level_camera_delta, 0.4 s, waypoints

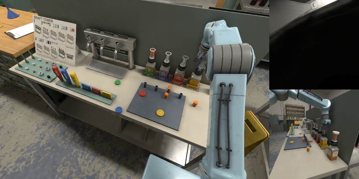R 375 469 594, 5 100 8, 85 0 -53, 33. Base. Camera 1472, 0 77 64, 100 0 0

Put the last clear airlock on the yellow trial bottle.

R500521499500501500489 B500499500
